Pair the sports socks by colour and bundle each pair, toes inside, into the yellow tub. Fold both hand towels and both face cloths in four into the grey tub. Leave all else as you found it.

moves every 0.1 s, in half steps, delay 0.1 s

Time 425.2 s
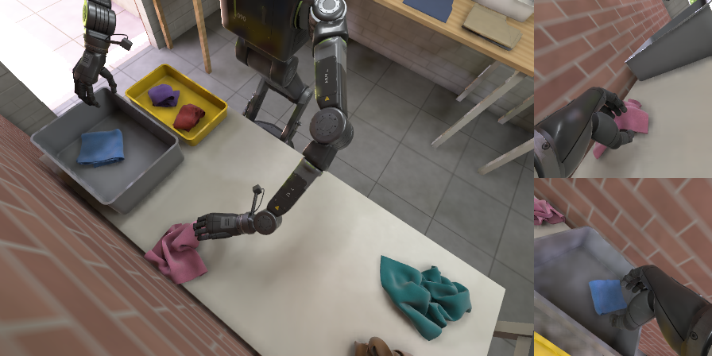C565 R380669397495599491454490412060t515509624i521584625m504584625r487585622l472586609e381603499 L467708301452588499588548503037t515479625i521427625m504427625r487427622l473424609e553635349

L492522499
L493518501
L496512501
L496512501
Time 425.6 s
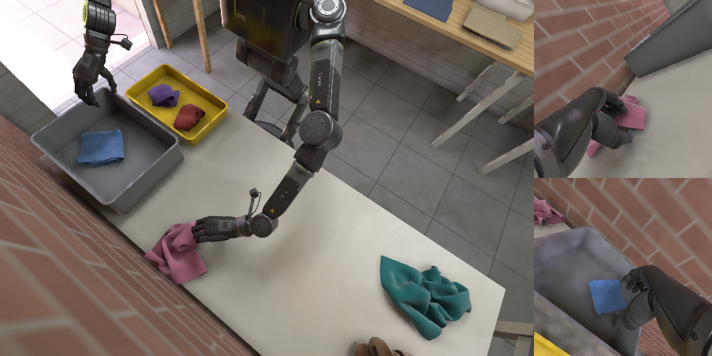C565 R380669397495599491454490412060t515509624i521584625m504584625r487585622l472586609e381603499 L465713300452588499588548503037t515479625i521427625m504427625r487427622l473424609e547640351

L496506501
L497504502
L501502502
hold
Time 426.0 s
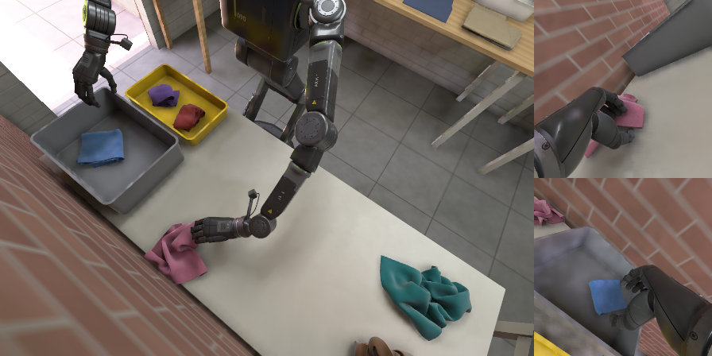C565 R380669397495599491454490412060t515509624i521584625m504584625r487585622l472586609e381603499 L464715300452588499588548503037t515479625i521427625m504427625r487427622l473424609e545642351

hold
hold
hold
L501496502t500501500
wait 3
L497498500500500503500t500499500m500501500l500501500
L493498498499500506500i500501500r500501500
